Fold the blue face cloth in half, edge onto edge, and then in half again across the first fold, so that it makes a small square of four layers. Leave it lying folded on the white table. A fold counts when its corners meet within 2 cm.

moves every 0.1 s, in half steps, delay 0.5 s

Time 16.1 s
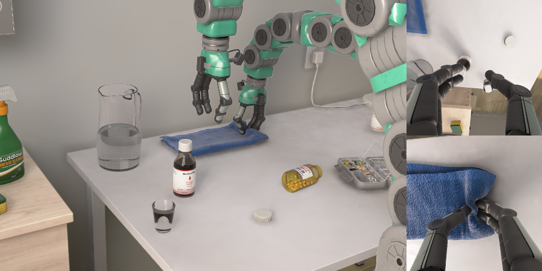C522 R542654653490599506585505552007t500486646i512510648m488511647e586565601 L510604552499600501554502416040t500529646i512472646m488472646e539506502

R498498500t500514494i500489495m500489494
Rt500524488i500482491m500482490
Rt500530483i500477488m500476486
Ri500479489m500477487
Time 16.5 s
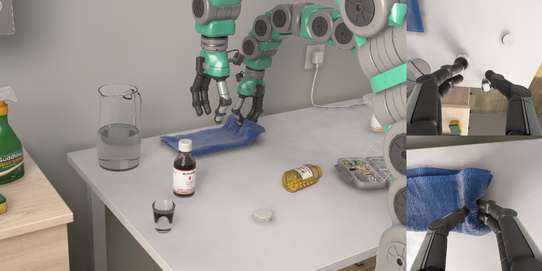C522 R541647653490599506585505552007t500485646i512510648m488508648e585561600 L510604551500600500554500416040t500529646i512472646m488472646e538506502

hold
hold
R489478493502500500500
R477454486505500503500
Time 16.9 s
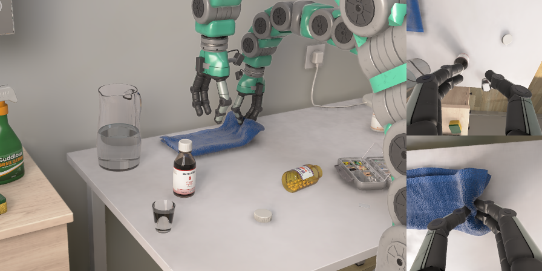C522 R540646652490599506585505552003t500487646i512507646m488506648e585561600 L510604551500600500554500416040t500529646i512472646m488472646e538506502

R457434473509500504500
R443430463509502506500
R427446453511500507500
R418468448511500505500
R413500445511500505500
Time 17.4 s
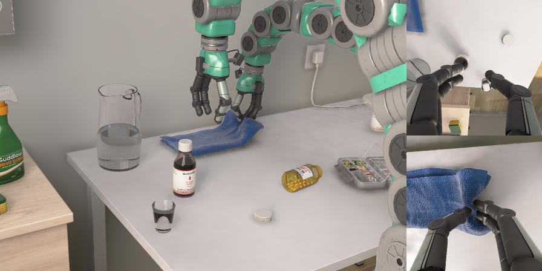C522 R539643652490599507585505552001t500488645i512506646m488506647e585560599 L510604551500600500554500416040t500529646i512472646m488472646e538506502

R414526447509500506500
R420550451
R429562455
R443566465
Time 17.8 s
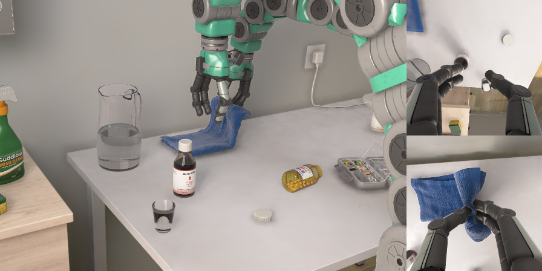C522 R526631644485598514585505552001t500488645i512506646m488505647e580550590 L510604551500600500554500416040t500529646i512472646m488472646e538506502

R455560472
R468546479
R477536484
R489518493
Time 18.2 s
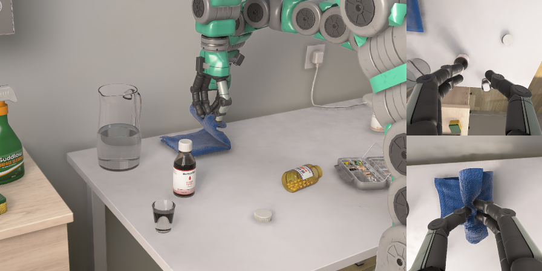C522 R509637633483597519585505553001t500488645i512506646m488505647e570553581 L510604551500600500554500416040t500529646i512472646m488472646e538506502

hold
hold
hold
hold
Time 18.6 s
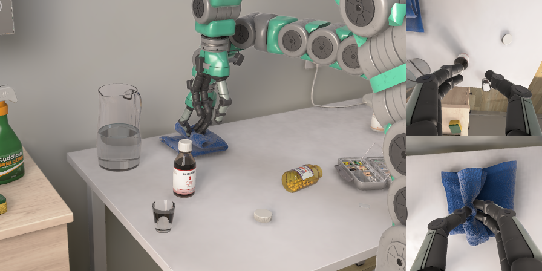C522 R501648628483597519585505553001t500488645i512506646m488505647e562565578 L510604551500600500554500416040t500529646i512472646m488472646e538506502

hold
hold
hold
Rt500522488i500486493m500483491
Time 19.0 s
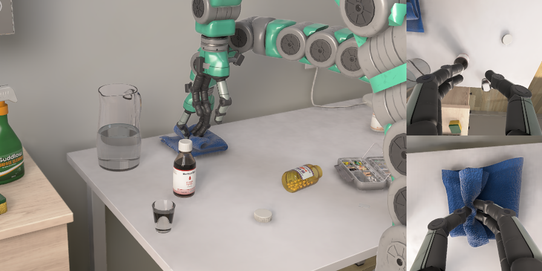C522 R500650627483597519585505553001t500488645i512506646m488505647e561567577 L510604551500600500554500416040t500529646i512472646m488472646e538506502

R498500500t500504496i500504498m500503497
Rt500483500i500522501m500523500
R496500499t500477500i500526501m500523500
Rt500474501i500528501m500529500
R499500498t500487500i500515500m500516500
R499500498t500496500i500506500m500508500
R496496499502500500500m500501500
R495482497505500503500
R495462495509500506500t500504500i500496500m500496500
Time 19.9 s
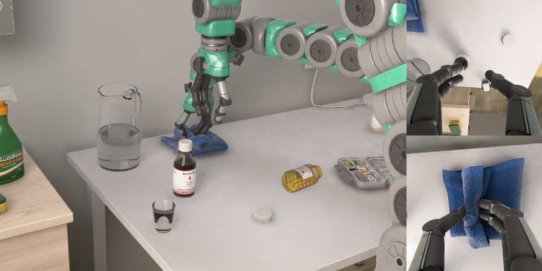C522 R499650627483597519585505553035t500472645i512525647m488524647e561568577 L510604551500600500554500416040t500529646i512472646m488472646e538506502

R498442491507500506500t500501500i500499500m500499500
R505434487503500503500
R505420487503500503500t500499500
R506424485503500503500
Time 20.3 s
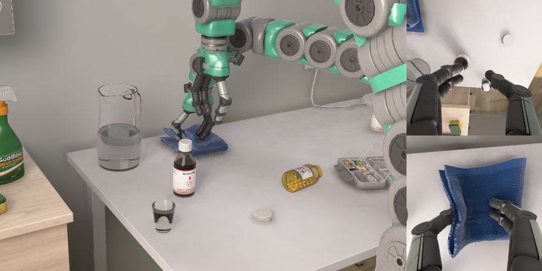C522 R499650627483597519585505553055t500464645i512535647m488535647e561568577 L510604551500600500554500416040t500529646i512472646m488472646e538506502

R503434488
R501452494
R502478499
hold
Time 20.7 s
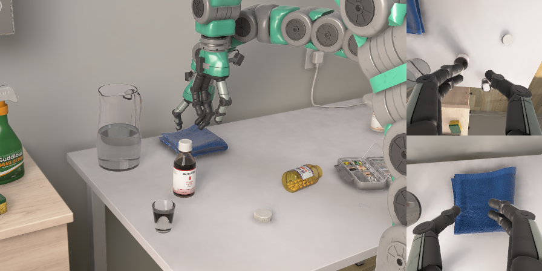C522 R498639625479595524585506553051t500465645i512534647m488534647e563556573 L510604551500600500554500416040t500529646i512472646m488472646e538506502

R500500500
hold
hold
hold
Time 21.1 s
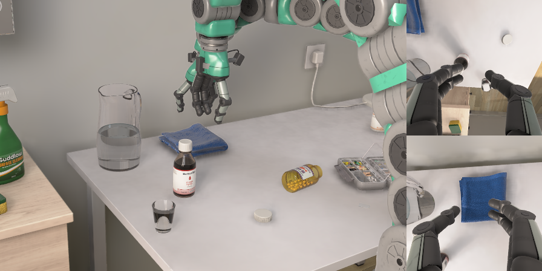C522 R499625623477594526585506553052t500465645i512534647m488534647e566545569 L510604551500600500554500416040t500529646i512472646m488472646e538506502

hold
hold
hold
hold
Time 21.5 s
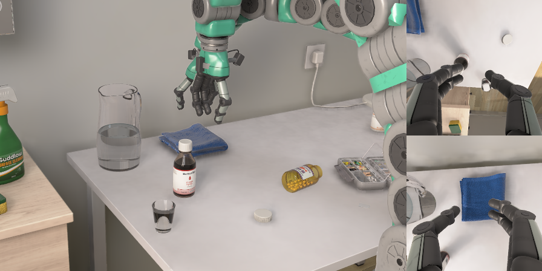C522 R499624623477594525585506553052t500465645i512534647m488534647e566545569 L510604551500600500554500416040t500529646i512472646m488472646e538506502

hold
hold
hold
hold
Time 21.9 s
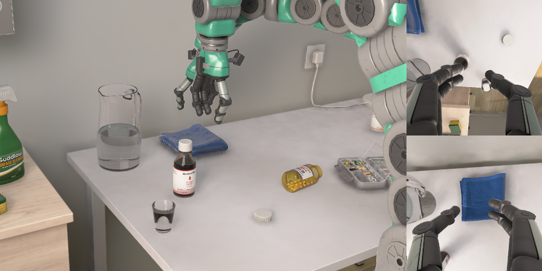C522 R499624623478594525585506553052t500465645i512534647m488534647e566545569 L510604551500600500554500416040t500529646i512472646m488472646e538506502

hold
hold
hold
hold
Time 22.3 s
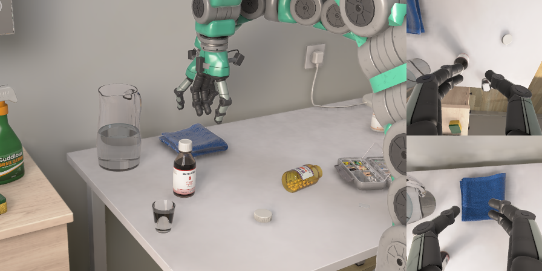C522 R499624623478594525585506553052t500465645i512534647m488534647e566545569 L510604551500600500554500416040t500529646i512472646m488472646e538506502

done
